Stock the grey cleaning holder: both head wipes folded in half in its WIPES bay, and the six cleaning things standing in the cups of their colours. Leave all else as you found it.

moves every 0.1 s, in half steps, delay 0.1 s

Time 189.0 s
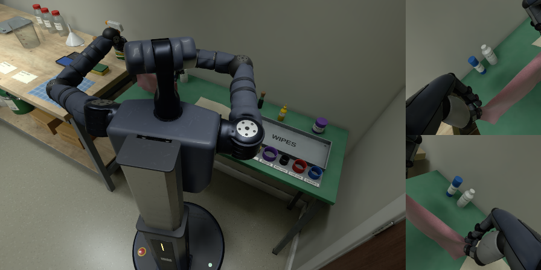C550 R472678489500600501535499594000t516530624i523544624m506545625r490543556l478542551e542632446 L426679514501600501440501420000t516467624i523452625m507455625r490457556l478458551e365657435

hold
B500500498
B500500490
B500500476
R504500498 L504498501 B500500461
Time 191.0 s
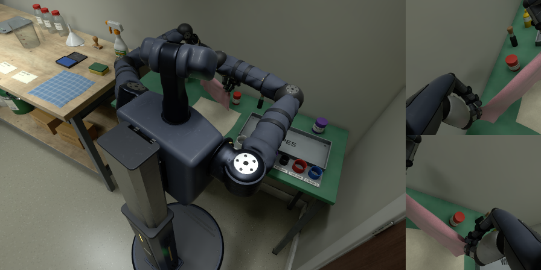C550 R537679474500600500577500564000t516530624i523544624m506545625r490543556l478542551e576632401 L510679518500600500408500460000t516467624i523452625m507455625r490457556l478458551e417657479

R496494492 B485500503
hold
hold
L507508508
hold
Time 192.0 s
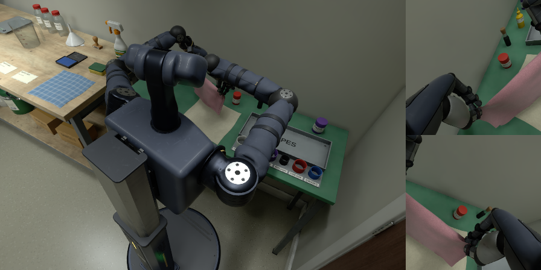C550 R531678468500600501577499564000t516530624i523544624m506545625r490543556l478542551e571632396 L504678511501600500408501460000t516467624i523452625m507455625r490457556l478458551e412657473

hold
hold
hold
hold
hold
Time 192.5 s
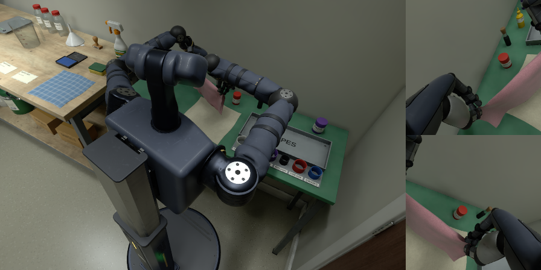C550 R531678468500600501577499564000t516530624i523544624m506545625r490543556l478542551e571632396 L504678512501600500408501460000t516467624i523452625m507455625r490457556l478458551e412657473

hold
hold
hold
hold
hold
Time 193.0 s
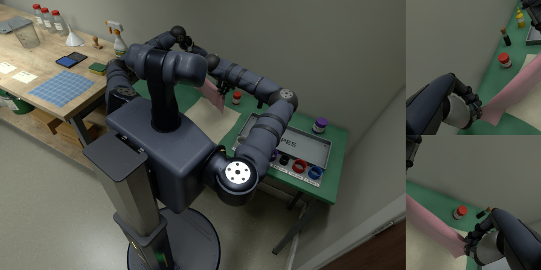C550 R531678468500600501577499564000t516530624i523544624m506545625r490543556l478542551e571632396 L504678512501600500408501460000t516467624i523452625m507455625r490457556l478458551e412657473

hold
R512486491500498500500 L509486489500498500500
R528474481500496500500 L521474476500496500500
R550470466500492500500 L542470457500492500500
R573474453500488500500 L558474439500488500500
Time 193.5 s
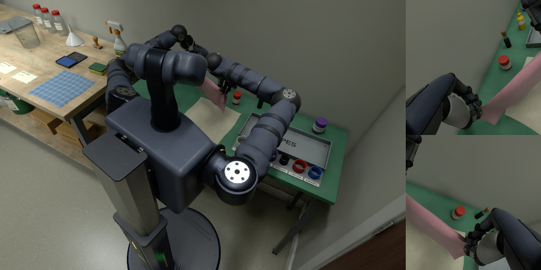C550 R534676466501600500576499565000t516530624i523544624m506545625r490543556l478542551e574631394 L506676509501600500409501458000t516467624i523452625m507455625r490457556l478458551e414657474

R589478448500486500500 L572478432502486501500
R596482449499486502500 L578482429500486503500
R600486451499486502500 L580486431499486502500
R600490454500486500500 L581490436500484500500
R601492460500484500500 L583492440500484500500
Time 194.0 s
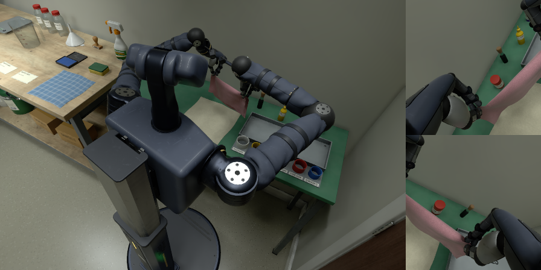C550 R557670453500600500567500574000t516530624i523544624m506545625r490543556l478542551e594629374 L524670492500600500415500447000t516467624i523452625m507455625r490457556l478458551e431657478

R602494464500484500500 L585494444500486500500e591488501
R606496469500486500500 L588496450500486500500
R606500472500486500500 L587498454500484500500
R607500477500486500500 L589500458500484500500
R609502481500486500500 L588500462501486498500
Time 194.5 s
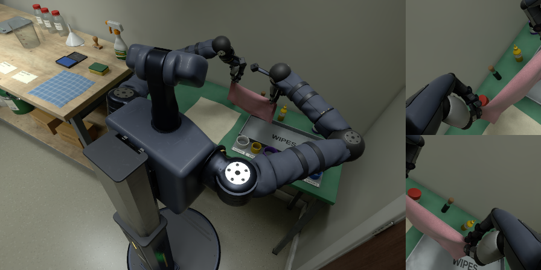C550 R586669444500600501556499583000t516530624i523544624m506545625r490543556l478542551e606632350 L548669477500600500424500436000t516467624i523452625m507455625r490457556l478458551e457654477

R610502487500484500500 L589504468501486498500
R607506490500484500500 L588506472500486500500
R602508494501486498500 L584508477500486500500
R595510496501488498500 L580508482501488498500
R587512500498490499500 L572512486501488498500
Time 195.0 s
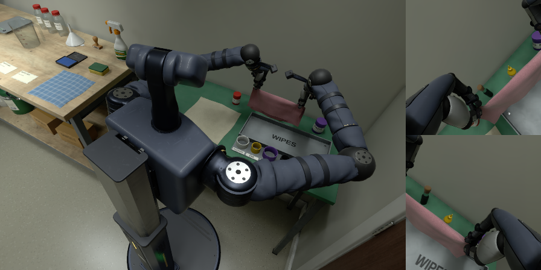C550 R615670440499600500544500590000t516530624i523544624m506545625r490543556l478542551e609636339 L572670469500600500433500426000t516467624i523452625m507455625r490457556l478458551e482651467

R578514501498490499500 L564516490500490500500e554482461
R566520504501492498500 L556522493500492500500
R554528502501494498500 L544528496501494498500e532494472
R530534498 L522534495501496498500e511500489
R503536490 L500536490e495508503
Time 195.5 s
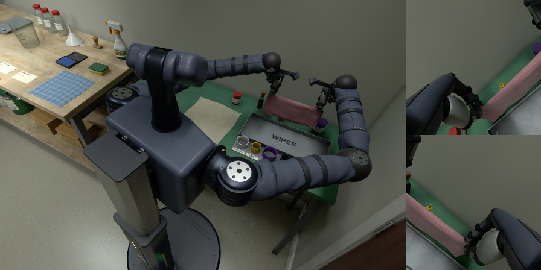C550 R635676440500600500536500593000t516530624i523544624m506545625r490543556l478542551e609639341 L589676466499600500440500420000t516467624i523452625m507455625r490457556l478458551e496648457

R485538473 L483538476e484524510
R477538459 L476540463e484530510
R476542453500498500500 L473542456e485530509
R476544453 L475544455e484530508
R476544456 L473546456
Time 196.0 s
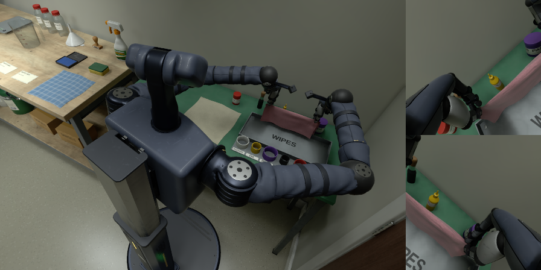C550 R633685434500600500536500593000t516530624i523544624m506545625r490543556l478542551e610644331 L587685459500600501440501420000t516467624i523452625m507455625r490457556l478458551e494653458

R475544457 L474546459
R475546457 L475546457
R476548456 L476546456
R478548457 L477548459
R479548458 L477548461
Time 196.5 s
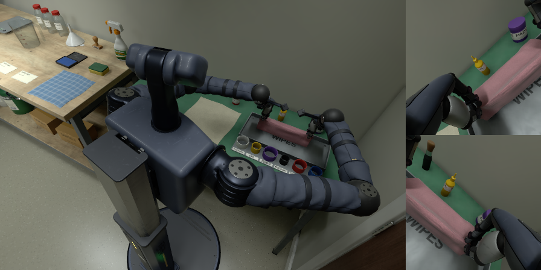C550 R626699421500600500535500594000t516530624i523544624m506545625r490543556l478542551e609647318 L579699446500600501440501420000t516467624i523452625m507455625r490457556l478458551e491662458

R478548460 L477548461
R478548463 L478548463
R483542466 L482542468e495522493
R488532473 L485532473e497514495
R493518487 L491518485
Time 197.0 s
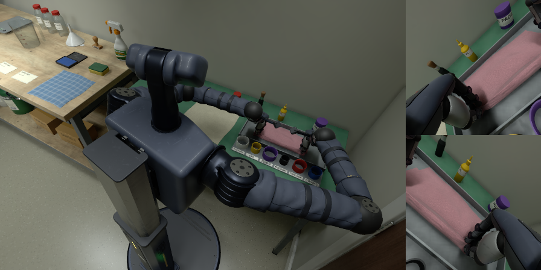C550 R620712411500600500535500594000t516530624i523544624m506545625r490543556l478542551e607650309 L574711436500600501440501420000t516467624i523452625m507455625r490457556l478458551e489670457

R497506495
hold
hold
Rt500510497 L500500500m499504498
Rt500507498i501503501m500502499r500499502l500499501 Lt500495499i500499500m500497499r500501502l500500501
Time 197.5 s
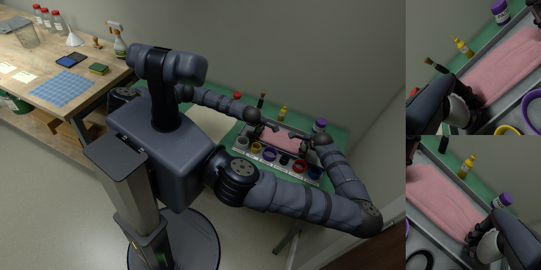C550 R619714409500600500535500594000t516530624i523544624m506545625r490543556l478542551e607651307 L573714434500600500440500420000t516467624i523452625m507455625r490457556l478458551e488671456

Rt499501500i502514503m501513501r500499504l501498505 Lt499502500i501488501m500486500r500501503l501502505
Rt499497501i501519502m501520501r500497507l501499506 Lt499507501i501483501m500478501r500502508
Rt499495501i501518501m500519501r500498508l501498507 Lt499509501i501482501m500481501r500502507l501502506
Ri500514499m500511500 Li500490500
Ri500508499r500500502 Lm500497500r500501503
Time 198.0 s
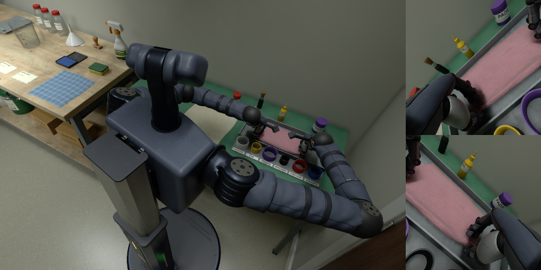C550 R619714409500600500535500594021t515528625i524562626m506566625r490540564l479540558e607651307 L573714434500600500440500420023t515472624i524434626m507434625r490459564l479461557e488671456

Rr500500501l500500501 Lt500501500r500500502l500500502
Ll500500501
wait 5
R500498500t500497500i500503500m500503500 L500496500t500504500i500496500m500496500
R500482500t500488500i500512500m500512500 L500480500t500512500i500487500m500487500
R496464502t500485500i500514500m500514500 L496464502t500514500i500486500m500486500
